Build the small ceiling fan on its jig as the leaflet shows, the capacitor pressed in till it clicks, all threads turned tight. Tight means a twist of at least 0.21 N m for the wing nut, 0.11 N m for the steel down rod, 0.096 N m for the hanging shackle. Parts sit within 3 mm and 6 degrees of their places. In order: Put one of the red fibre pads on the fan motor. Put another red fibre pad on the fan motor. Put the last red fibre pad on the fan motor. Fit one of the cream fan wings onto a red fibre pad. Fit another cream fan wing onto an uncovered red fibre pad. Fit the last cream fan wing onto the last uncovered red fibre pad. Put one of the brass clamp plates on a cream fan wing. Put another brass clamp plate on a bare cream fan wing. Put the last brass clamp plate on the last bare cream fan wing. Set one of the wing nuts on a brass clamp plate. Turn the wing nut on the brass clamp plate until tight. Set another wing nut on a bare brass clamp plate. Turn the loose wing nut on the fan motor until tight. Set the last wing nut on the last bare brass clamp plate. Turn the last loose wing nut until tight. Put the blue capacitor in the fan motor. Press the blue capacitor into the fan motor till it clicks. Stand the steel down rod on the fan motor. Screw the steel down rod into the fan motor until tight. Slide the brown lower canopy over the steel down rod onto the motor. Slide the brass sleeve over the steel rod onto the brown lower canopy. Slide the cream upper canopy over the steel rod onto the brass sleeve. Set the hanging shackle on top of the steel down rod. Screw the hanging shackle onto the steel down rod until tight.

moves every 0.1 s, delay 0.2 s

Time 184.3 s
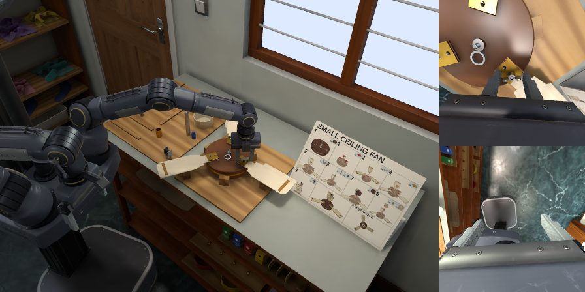C544 R413704401500600500460500408110e334645406 L523778516500600502599500514042e451690506

L499499500500500500467
hold
L499499500500504500500
L499499500500525501500e501502501
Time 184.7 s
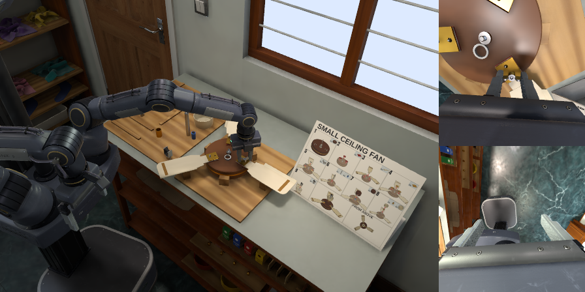C544 R413704401500600500460500408110e334645406 L524778516501600502598499519032e451690506

L499499500500548501500
L498499500500560501500
L498499500500561502500
L498499500501562502500
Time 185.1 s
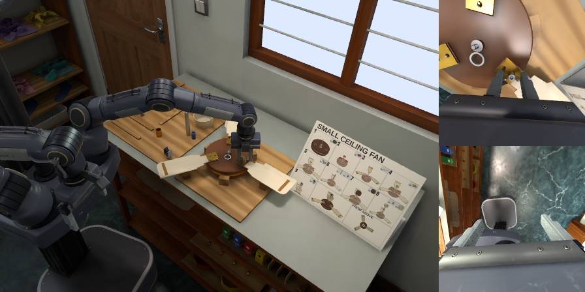C544 R413704401500600500460500408110e334645406 L524778516502600501593499464032e451688508

L497499501501563502500
L497499501501563502500
L497499501502563503500
L497499501502563502500
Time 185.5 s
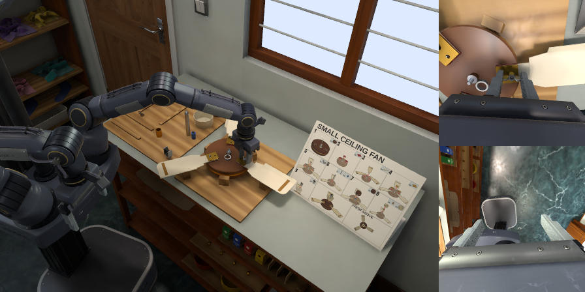C544 R413704401500600500460500408110e334645406 L524778516502600501541500409032e451686514

L497499502501562502500
L497499502501563502500e501501509
L497499502501563501500
L497499503501563501500
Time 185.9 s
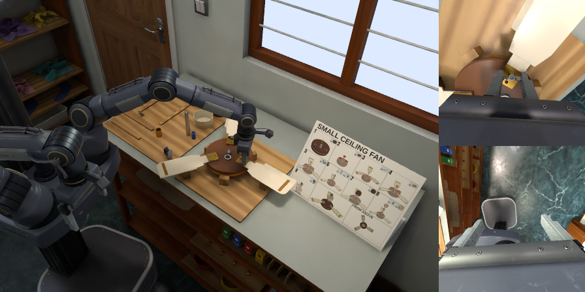C544 R413704401500600500460500408110e334645406 L524778516501600501454501411032e452686519

L497499503501559501510
L498499503501539501500
L498499504501516501500
hold
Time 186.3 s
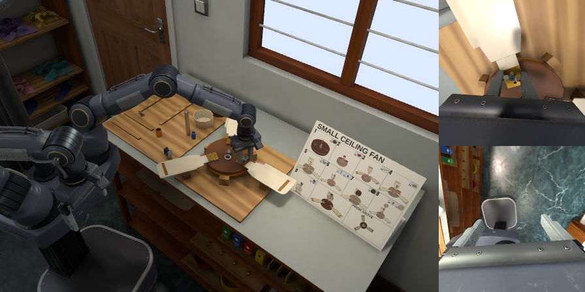C544 R413704401500600500460500408110e334645406 L524778515501600501402501479032e452686523

hold
L499499500
hold
hold
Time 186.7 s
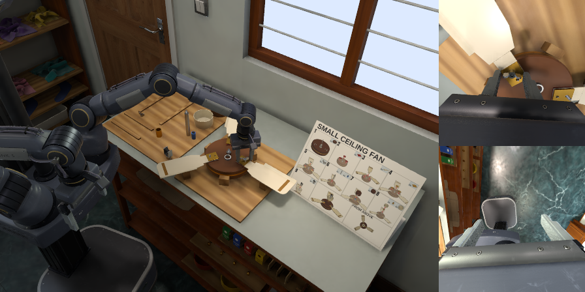C544 R413704401500600500460500408110e334645406 L523778517501600501401501483042e452686524

hold
L499499500500475499500
L499499500500450499500
L498499499500439499500
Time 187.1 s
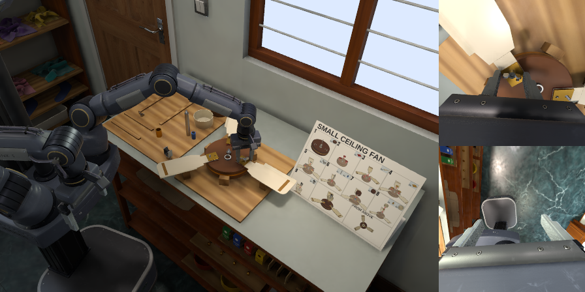C544 R413704401500600500460500408110e334645406 L524778517501600502408501461042e452686523

L499499500500437499500
L499499500499438499500
L499499501499438499500e499503485
L499499500500439499500
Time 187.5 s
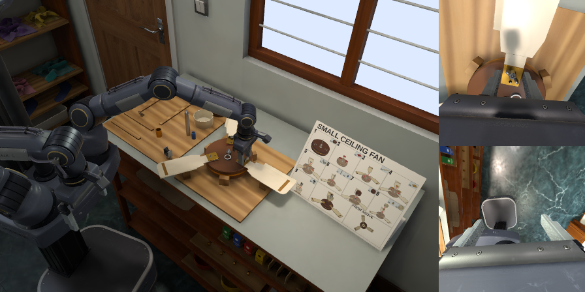C544 R413704401500600500460500408110e334645406 L524778516500600501463502407042e452686518

L499499500500439499500
L499500500500438498500
L499499501500437498500
L499499500500438499500
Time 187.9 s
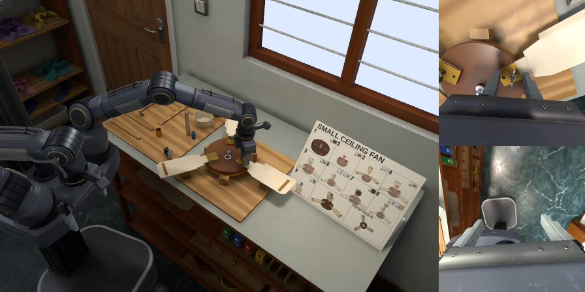C544 R413704401500600500460500408110e334645406 L523778516501600502549501413042e451687512

L499499500499437499500
L499499500499437499500
L498499501500442499460
L499499500500463499460
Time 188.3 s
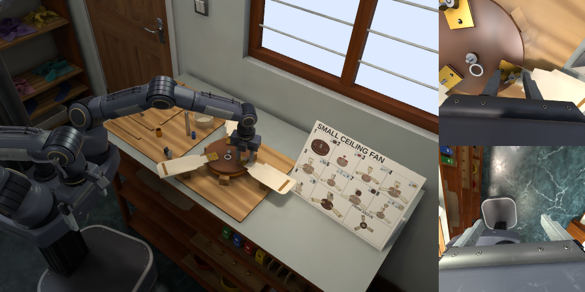C544 R413704401500600500460500408110e334645406 L523778517500600501600500496042e451689508

L499499500500486499460
hold
L499499501500500500490
L499499501500501500490
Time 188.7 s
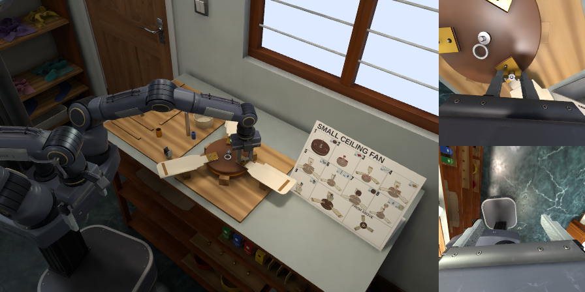C544 R413704401500600500460500408110e334645406 L524778516501600501598499518032e451689506

L499499501500505500490
L499499501500525500500
L499499501500547501500e500499506
L498499501501560501500
L498499501501562501500
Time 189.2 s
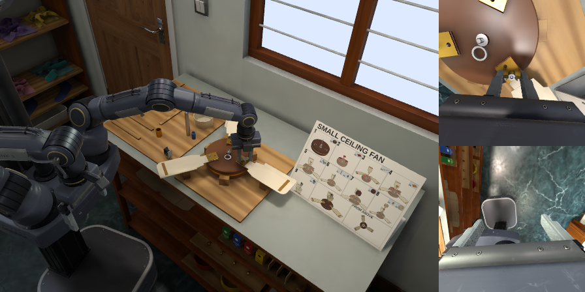C544 R413704401500600500460500408110e334645406 L524778516501600501600499494032e451689508

L498499501501561502500
L497499501501562503500
L497499501501563503500
L497499501501562502500
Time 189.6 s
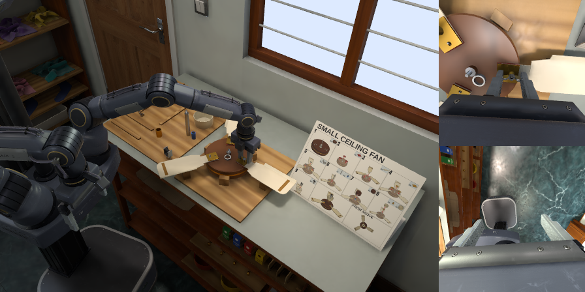C544 R413704401500600500460500408110e334645406 L524778516502600501549500413032e451687513

L497499502501563501500
L497499502501562501500
L497499502502562502500
L497499502502563502500e502502508
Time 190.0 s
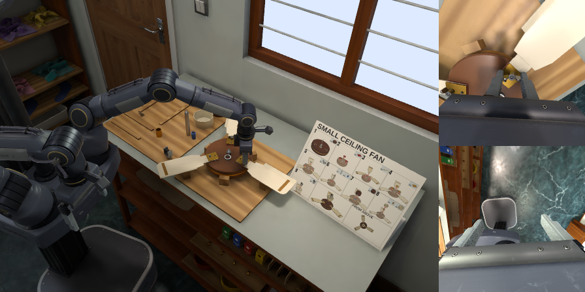C544 R413704401500600500460500408110e334645406 L524778516501600500462501407032e452686518

L497499503501562501500
L498499503501558501510
L498499503501538501500
L498499503501517501500
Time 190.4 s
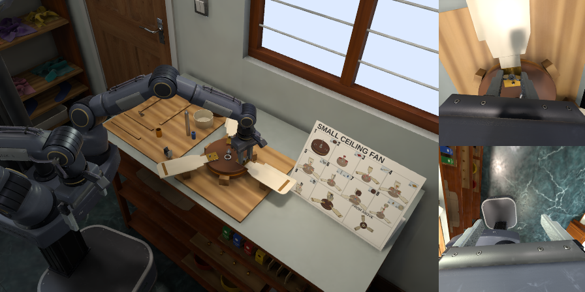C544 R413704401500600500460500408110e334645406 L524778516501600501408501461032e452686523

hold
hold
L499499500500500500500
hold
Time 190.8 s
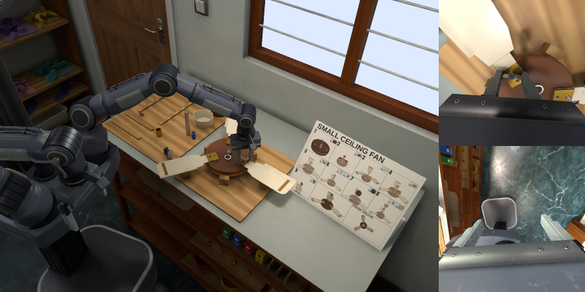C544 R413704401500600500460500408110e334645406 L523778517501600502401501484042e452686524

hold
hold
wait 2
L499499500500478500500
L499499500500456499500
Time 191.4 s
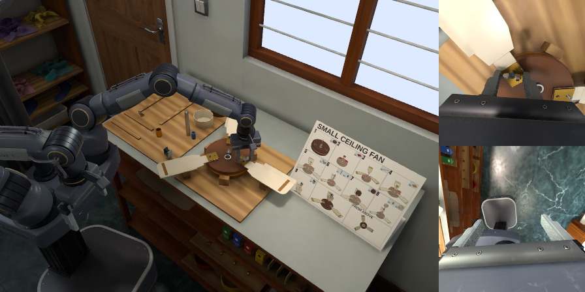C544 R413704401500600500460500408110e334645406 L523778516501600502401501485042e452686524

L499499500500446499500
L498499501500445499500
L499499500499446499500
L499499500499445499500
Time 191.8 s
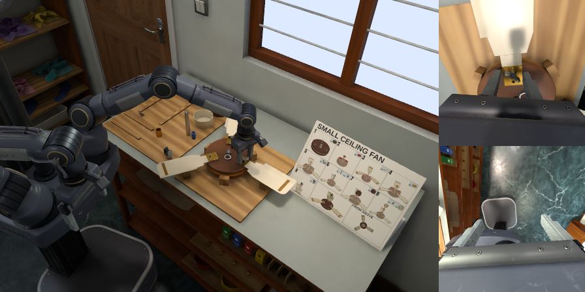C544 R413704401500600500460500408110e334645406 L523778516500600502441502419042e452686520

L499499500500446499500e499504485
L499499500500446499500
L499499500500446499500
L499499501500445499500
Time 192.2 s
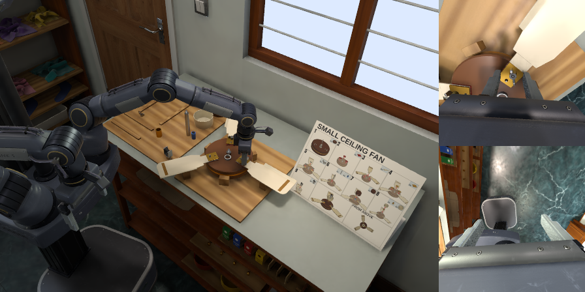C544 R413704401500600500460500408110e334645406 L523778516500600501516501401042e451687515

L499499501500445499500
L499499500500445499500
L499500500500445499500
L499500500500445499500
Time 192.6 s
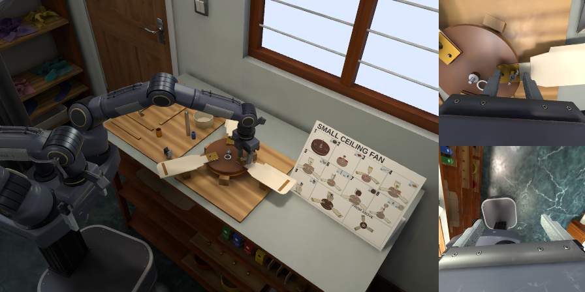C544 R413704401500600500460500408110e334645406 L524778517500600502575501434042e451688511

L499499500500446498500
L499499500500449498460
L498499500500468499460
L499499501500488500460
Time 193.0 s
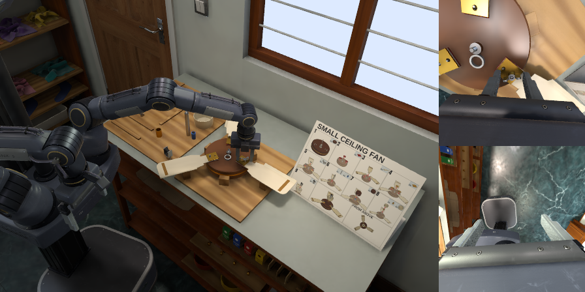C544 R413704401500600500460500408110e334645406 L523778516501600502599499512042e451689506

L499499501
L499499501500500500467
hold
L499499501500504500500
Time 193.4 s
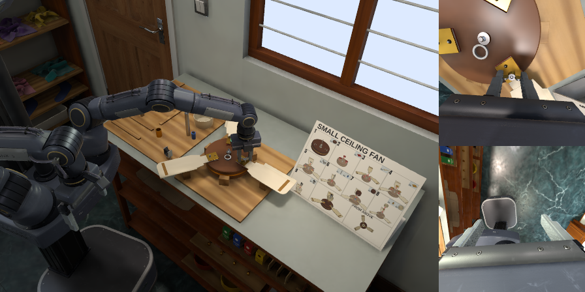C544 R413704401500600500460500408110e334645406 L524778516500600502599499516032e451690506

L499499501500523500500e501500501
L499499501500543501500
L499499501500554501500
L498499501500556501500
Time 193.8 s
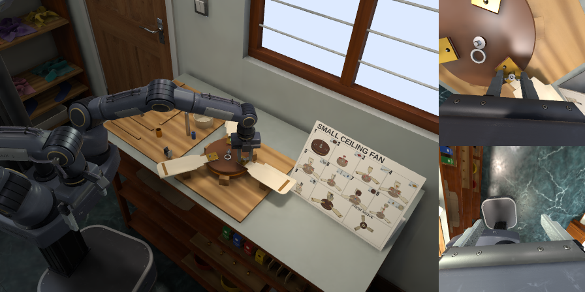C544 R413704401500600500460500408110e334645406 L524778516501600502597499476032e451689507

L498499501500558502500
L498499501501557502500
L497499501501558502500
L497499501501557502500
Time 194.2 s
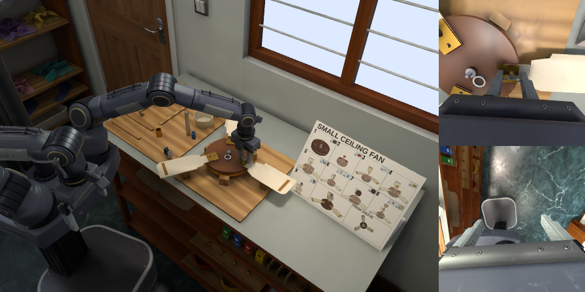C544 R413704401500600500460500408110e334645406 L524778516502600501557500418032e451687512

L497499501502557502500
L497499502502558502500e502502507
L497499502502557501500
L497499502501556501500
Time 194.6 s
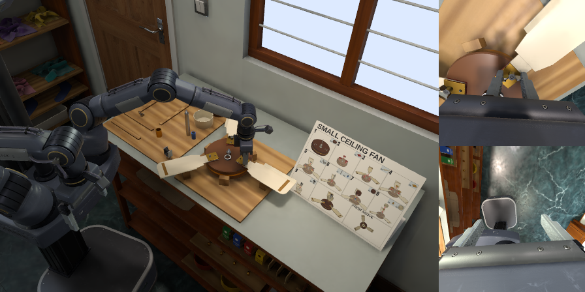C544 R413704401500600500460500408110e334645406 L524778516501600501468501405032e452686517

L497499502501556501500
L497499503501555502500
L498499503501547501500
L498499503501536501500
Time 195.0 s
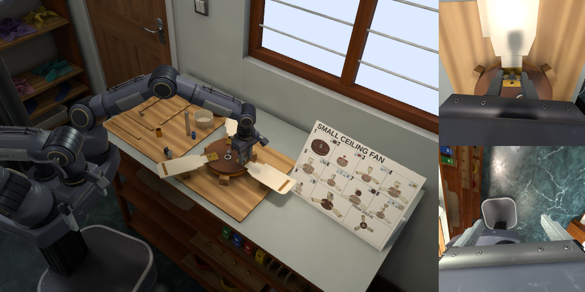C544 R413704401500600500460500408110e334645406 L524778516501600501410501456032e452686522

L498499503501526501500
L498499503501518501500
L498499503501510501500
hold
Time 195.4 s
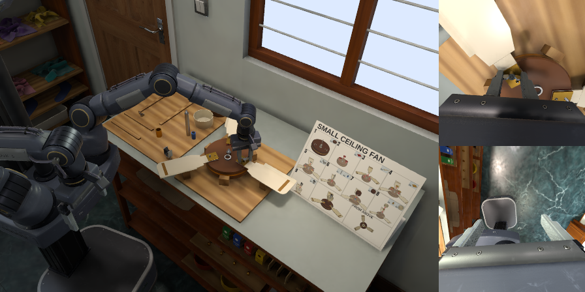C544 R413704401500600500460500408110e334645406 L524778516501600501401501486032e452686524

hold
L499499500500500500500
hold
hold
hold
L499499501500500500516
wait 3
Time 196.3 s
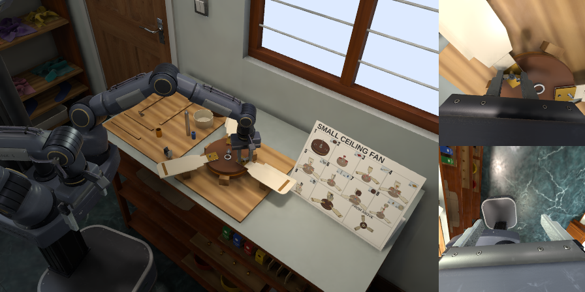C544 R413704401500600500460500408110e334645406 L524778516501600501401501489032e452686524

hold
hold
hold
L498493500
L497485502501501500500
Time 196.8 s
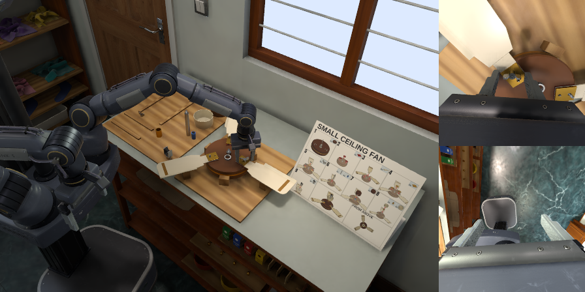C544 R413704401500600500460500408110e334645406 L524778516501600501401501490048e452686524

L488478507501500500500
L476477513500498500500
L462483520499491500500
L450492527500484500500
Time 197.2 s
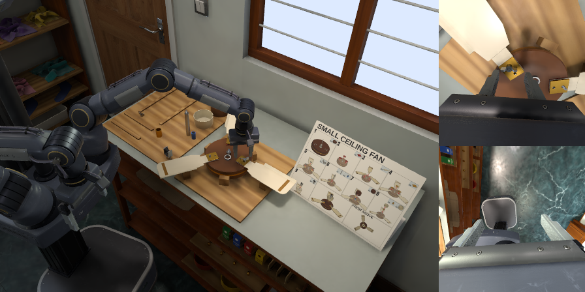C544 R413704401500600500460500408110e334645406 L519771519501600502401501489048e448678526

L444501530500478500500
L442504531500475500500
L441506533500471501500
L443506533500469501500
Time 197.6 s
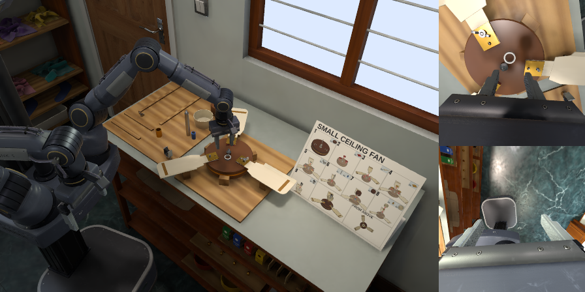C544 R413704401500600500460500408110e334645406 L494770533501600502410502456048e435663533

L446507534500467500500
L446507536500465500500e477485509
L450506535500466501500
L453505534500467501500
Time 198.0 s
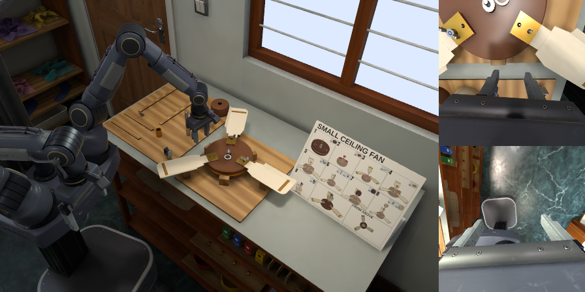C544 R413704401500600500460500408110e335645406 L474773545500600502437501423048e424655538

L454505535500466500500
L454506537500466500500
L456506538500466500500
L456506539500465500500
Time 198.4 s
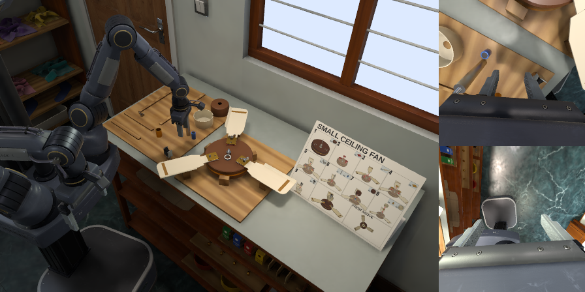C544 R413704401500600500460500408110e335645406 L453776562500600501487501401048e416651544

L457505540500466500500
L456506542500466500500
L456506544500466500500
L457506546501467500500
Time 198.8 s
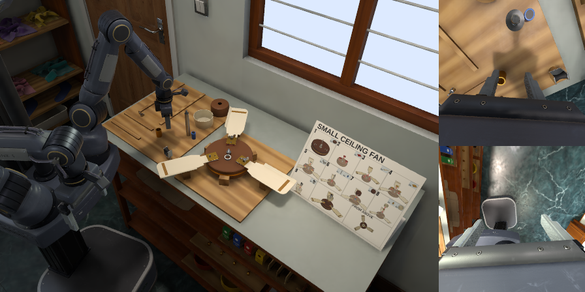C544 R413704401500600500460500408110e335645406 L435779579500600500537500407048e412651551

L457506548501469500500
L458507549500471500500
L461506547500475500500
L465506542500480500500
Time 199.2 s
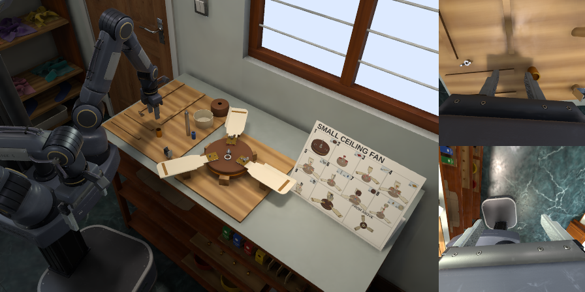C544 R413704401500600500460500408110e335645406 L418781599500600500573500432048e412654560

L471505535501485500500
L477505527501489500500
L484506518500493500500
L490506511e506510510
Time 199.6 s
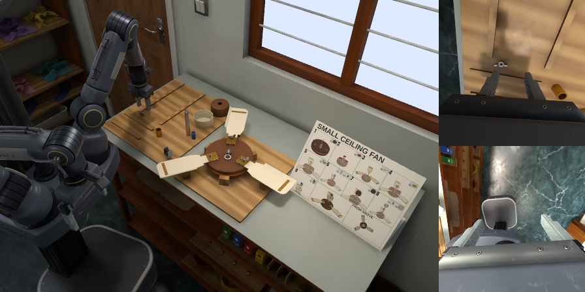C544 R413704401500600500460500408110e335645406 L408784612500600500585500447048e413660569

L495504505
L498501502
hold
hold
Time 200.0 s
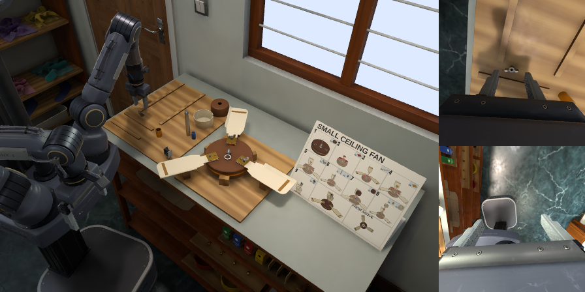C544 R413704401500600500460500408110e335645406 L405786615500600500586500449048e415663572

hold
hold
L499499499
hold
L499499499
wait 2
L498506497
L497513496500499500500
L497519495
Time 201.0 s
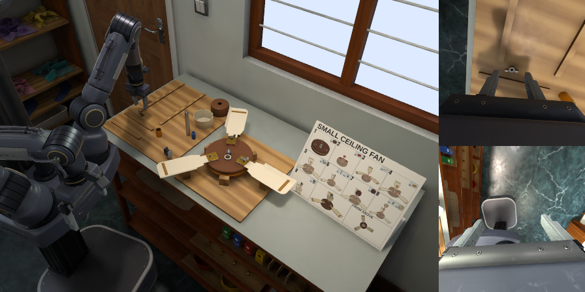C544 R413704401500600500460500408110e335645406 L405786615500600500586500449048e415663572

L498521497
L498518498
L498513499500500499460
L499506500500500499460
